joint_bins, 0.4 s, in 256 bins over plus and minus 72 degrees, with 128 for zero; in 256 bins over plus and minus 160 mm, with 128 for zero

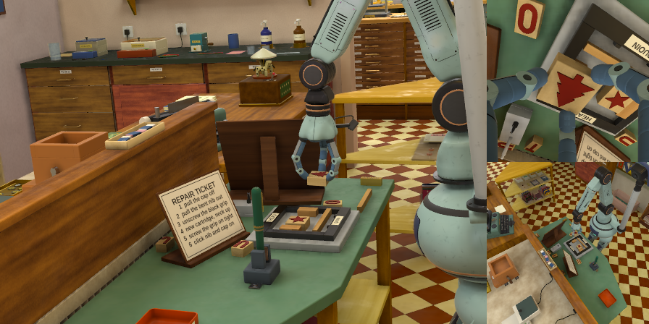R joints 3 9 136 0 27 -94, 327 -22 126, 4 -1 -100, -1 100 -1, 49, tips 0 -30 146, 30 16 146, -29 16 146. Torso joints 299. Base. Camera -141 1678 650, 35 -90 -26, -94 -34 -8

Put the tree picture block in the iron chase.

116 144 119 129 124 140 61 128 128 128 128 128 128 128 128 128 128 128 128 128
